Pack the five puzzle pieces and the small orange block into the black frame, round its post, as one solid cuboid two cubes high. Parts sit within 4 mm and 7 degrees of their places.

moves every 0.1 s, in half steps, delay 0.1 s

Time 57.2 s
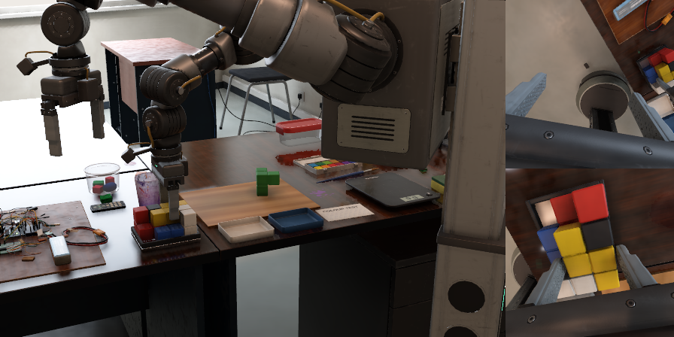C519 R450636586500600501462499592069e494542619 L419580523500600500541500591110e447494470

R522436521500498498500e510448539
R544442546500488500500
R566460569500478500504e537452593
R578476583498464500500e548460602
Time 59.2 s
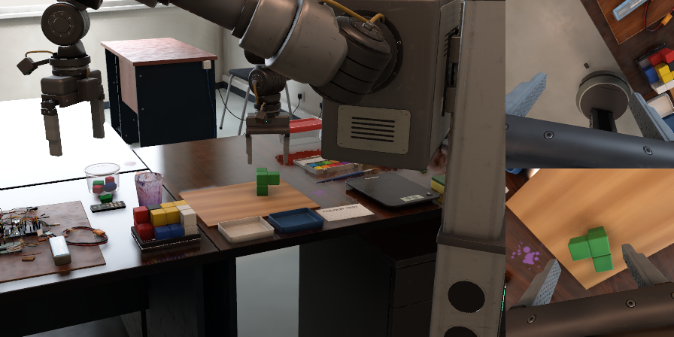C519 R508629646500600500400500498083e547528680 L419580523500600500541500591110e447494470

hold
hold
R502514498500498500500
R502530498
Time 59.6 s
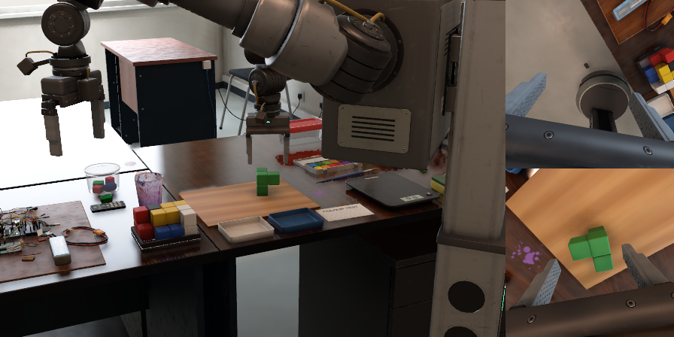C519 R508630646500600500400500498083e546528680 L419580523500600500541500591110e447494470

R502536500
R500536502
R500532500
R502530500
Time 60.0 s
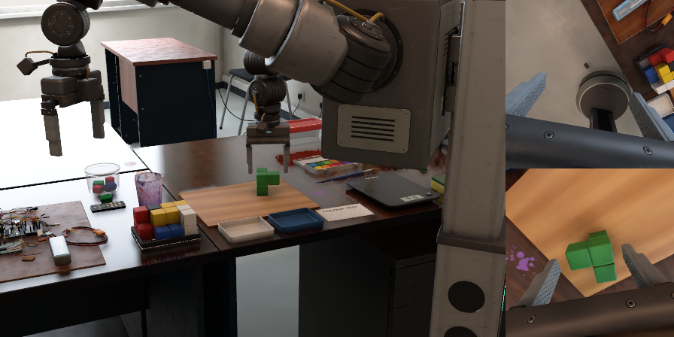C519 R508638646500600500400500497083e545534680 L419580523500600500541500591110e447494470

R502520500
R500514500
hold
hold
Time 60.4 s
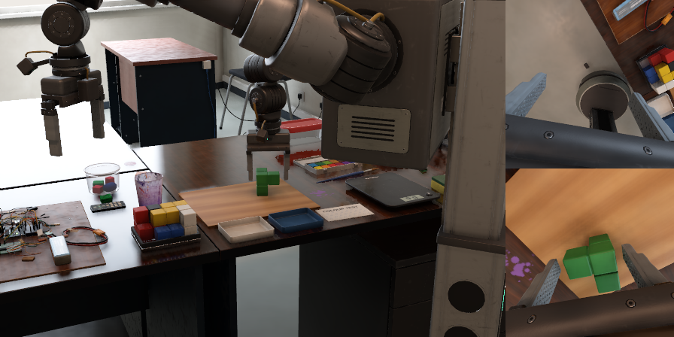C519 R508641646500600500400500497083e545536680 L419580523500600500541500591110e447494470

hold
R502500500500500502460
R502500500500500502460
R502500500500500500460
R500500500500500498460
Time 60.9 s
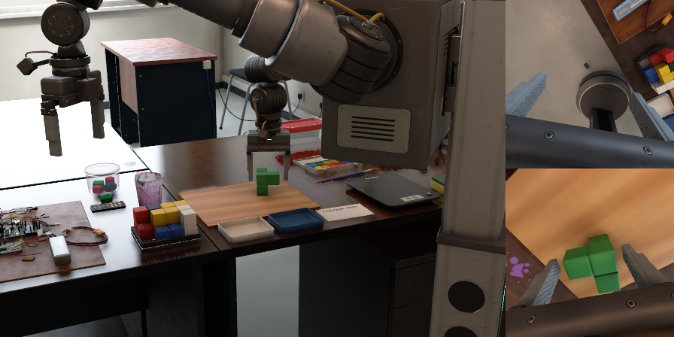C519 R508641646500600500400500497063e545536680 L419580523500600500541500591110e447494470

R500500500500500500460
R500500500500500500490
R500500500500500500490
R500500500500500500490
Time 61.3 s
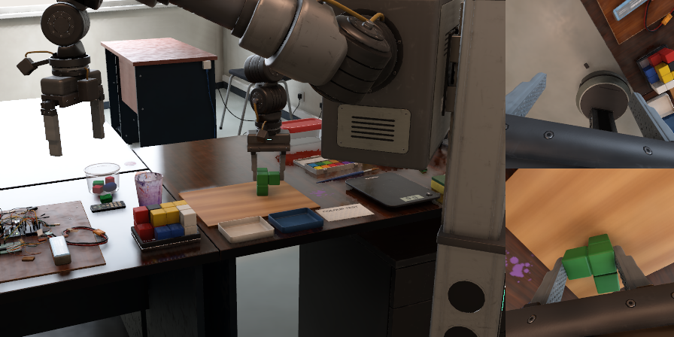C519 R508641646500600500400500497060e545536680 L419580523500600500541500591110e447494470

hold
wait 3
R500484500
R500464498
R495442493500498500500
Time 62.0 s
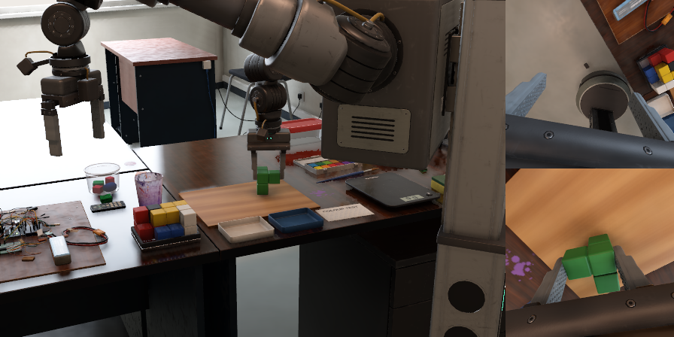C519 R508636646500600500400500497060e546534680 L419580523500600500541500591110e447494470

R487428484500496500500e491450491
R470422464500492500500e468442479
R453422447500490498500
R440436430500488498500
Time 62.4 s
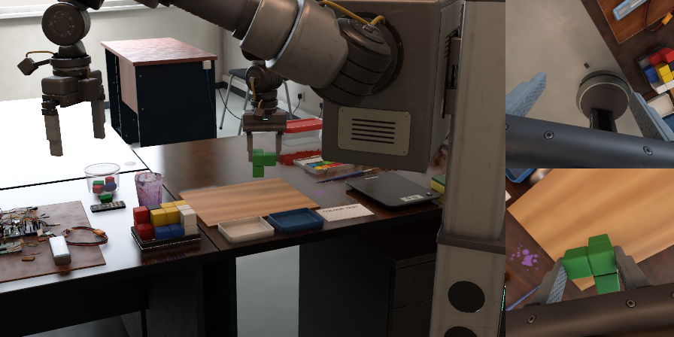C519 R501621638500600500400500492060e540523677 L419580523500600500541500591110e447494470

R433452422500488500500
R428468416500490500500
R426476415500490500500e416482430
R427486412500488500500e419486426
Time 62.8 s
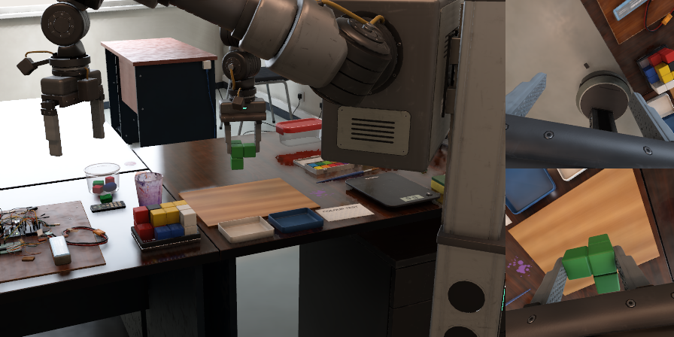C519 R488615623500600500401500485060e524518664 L419580523500600500541500591110e447494470

R425490411500488502500e422492419
R425496411500490502500e428500416
R425498413500490500500e434504413
R425500413500488500500e439506410
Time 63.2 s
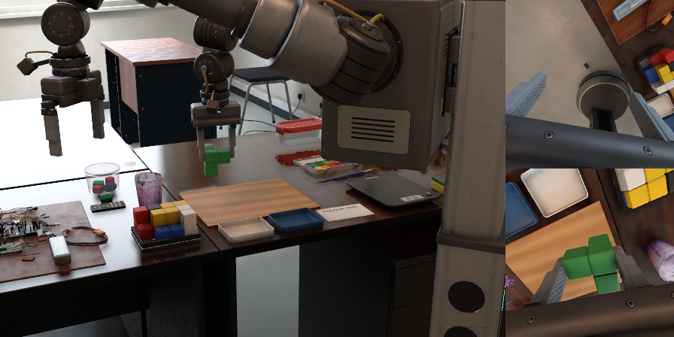C519 R473614605500600501403501477060e508518646 L419580523500600500541500591110e447494470

R425498413498488502500e445508407
R427498412498490502500e450506403
R428500414500490502500
R425504413500490502500
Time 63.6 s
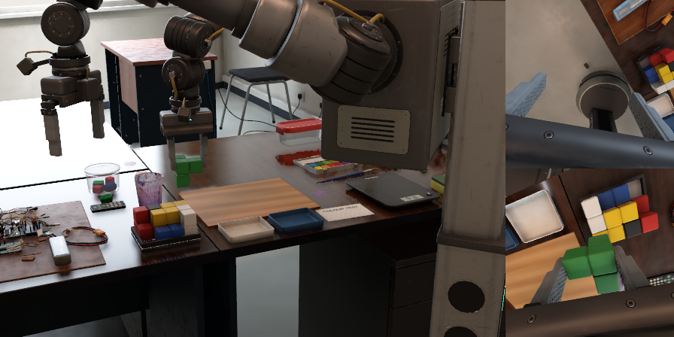C519 R458614587500600500405500469060e497519626 L419580523500600500541500591110e447494470

R428510418500490502500
R440520430500490502500
R453530447500490502500
R473536470500492500500
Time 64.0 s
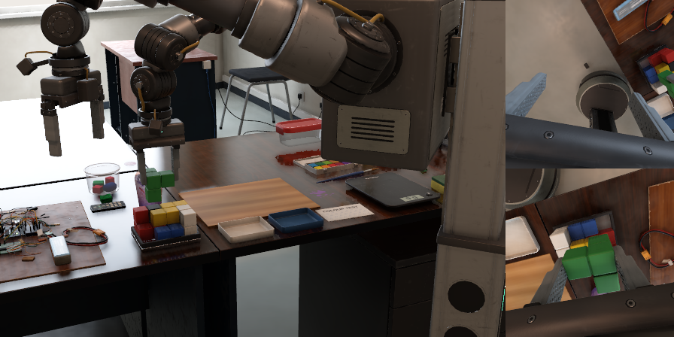C519 R445618572500600500407500463060e492525605 L419580523500600500541500591110e447494470

R490534489
R500520502
R503508504500500502500
hold
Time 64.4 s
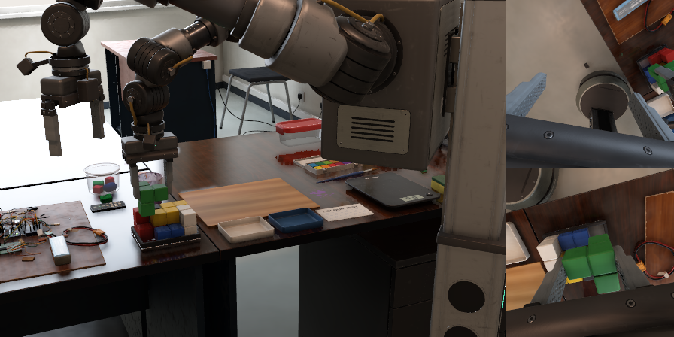C519 R444622570500600500408500461060e491528602 L419580523500600500541500591110e447494470

hold
hold
R500504500
R500510502500502500500
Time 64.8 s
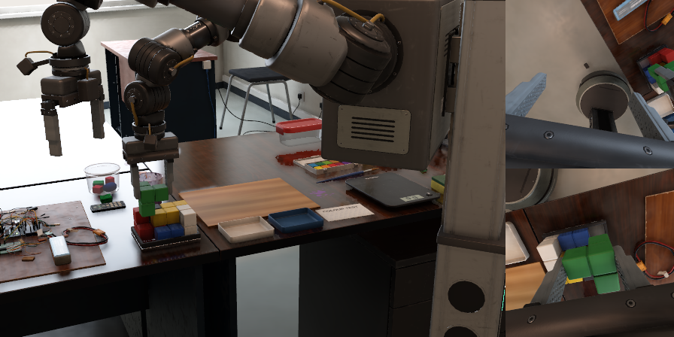C519 R444623570500600500408500461060e491529602 L419580523500600500541500591110e447494470

R500520502
R500526500
R502532500
R500534500
